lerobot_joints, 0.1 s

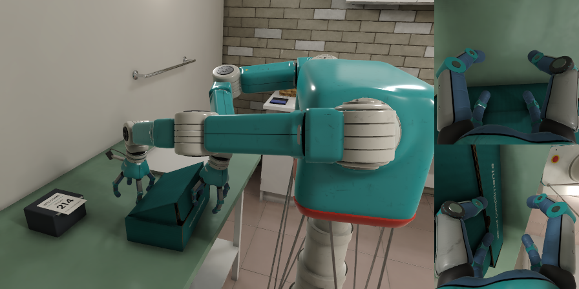R joints 85 16 -92 103 67 -77 -23, 357 18 84, 22 0 -98, -65 74 -15, 74, tips 0 -43 123, 44 0 123, 0 44 123, -39 0 122. L joints 85 5 -93 34 -84 61 -2, 600 5 74, 19 -8 -98, 64 -74 19, 81, tips 0 46 123, 46 0 123, 0 -48 124, -47 0 123. Torso joints 468. Base. Camera 184 787 605, 17 -90 -40, -98 -20 2
{"right_j1.pos": 85.1, "right_j2.pos": 16.2, "right_j3.pos": -91.8, "right_j4.pos": 103.3, "right_j5.pos": 66.9, "right_j6.pos": -77.1, "right_j7.pos": -23.2, "right_grip.pos": 59, "right_thumb_x.pos": 0.0, "right_thumb_y.pos": -43.0, "right_thumb_z.pos": 122.8, "right_index_x.pos": 44.4, "right_index_y.pos": 0.0, "right_index_z.pos": 123.2, "right_middle_x.pos": 0.0, "right_middle_y.pos": 44.3, "right_middle_z.pos": 123.1, "right_ring_x.pos": -38.8, "right_ring_y.pos": 0.0, "right_ring_z.pos": 122.2, "left_j1.pos": 85.4, "left_j2.pos": 5.0, "left_j3.pos": -93.1, "left_j4.pos": 34.0, "left_j5.pos": -84.0, "left_j6.pos": 60.9, "left_j7.pos": -2.5, "left_grip.pos": 64, "left_thumb_x.pos": 0.0, "left_thumb_y.pos": 46.4, "left_thumb_z.pos": 123.1, "left_index_x.pos": 46.4, "left_index_y.pos": 0.0, "left_index_z.pos": 123.2, "left_middle_x.pos": 0.0, "left_middle_y.pos": -48.1, "left_middle_z.pos": 123.8, "left_ring_x.pos": -47.4, "left_ring_y.pos": 0.0, "left_ring_z.pos": 123.0, "t1.pos": 468.3, "forward.pos": 0.0, "left.pos": 0.0, "turn_left.pos": 0.0}

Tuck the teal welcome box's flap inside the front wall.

{"right_j1.pos": 84.8, "right_j2.pos": 15.8, "right_j3.pos": -92.0, "right_j4.pos": 103.7, "right_j5.pos": 66.9, "right_j6.pos": -77.2, "right_j7.pos": -22.6, "right_grip.pos": 61, "right_thumb_x.pos": 0.0, "right_thumb_y.pos": -45.2, "right_thumb_z.pos": 123.1, "right_index_x.pos": 44.8, "right_index_y.pos": 0.0, "right_index_z.pos": 123.2, "right_middle_x.pos": 0.0, "right_middle_y.pos": 44.7, "right_middle_z.pos": 123.1, "right_ring_x.pos": -44.7, "right_ring_y.pos": 0.0, "right_ring_z.pos": 123.4, "left_j1.pos": 85.4, "left_j2.pos": 5.1, "left_j3.pos": -93.2, "left_j4.pos": 34.4, "left_j5.pos": -84.0, "left_j6.pos": 60.8, "left_j7.pos": -2.3, "left_grip.pos": 65, "left_thumb_x.pos": 0.0, "left_thumb_y.pos": 46.2, "left_thumb_z.pos": 123.1, "left_index_x.pos": 46.4, "left_index_y.pos": 0.0, "left_index_z.pos": 123.0, "left_middle_x.pos": 0.0, "left_middle_y.pos": -48.1, "left_middle_z.pos": 122.8, "left_ring_x.pos": -48.4, "left_ring_y.pos": 0.0, "left_ring_z.pos": 123.0, "t1.pos": 468.0, "forward.pos": 0.1, "left.pos": 0.0, "turn_left.pos": 0.0}
